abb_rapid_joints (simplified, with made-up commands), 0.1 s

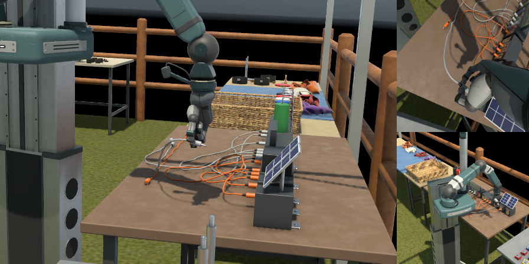R joints -103 60 84 33 -81, -30 533 173, 59 8 -80, -80 -3 -60, 1, tips 18 35 106, 21 57 107, 7 45 62. Torso joints 878. Base. Camera 1231 1054 498, -91 -37 -21, -38 92 4
MoveAbsJ [-102.8,60.4,84.3,32.8,-81.3], v10, fine, tool0;
g_MoveTo 1.0;
Set_thumb [17.7,35.1,105.6];
Set_index [21.0,56.9,107.1];
Set_middle [6.6,45.2,61.7];
Set_torso [878.0];
Set_base [0.0,0.0,0.0];

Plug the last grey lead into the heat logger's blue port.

g_MoveTo 0.0;
Set_thumb [18.8,43.2,101.8];
Set_index [20.9,46.7,100.5];
Set_middle [6.6,44.8,62.1];
Set_base [-0.2,0.0,0.0];
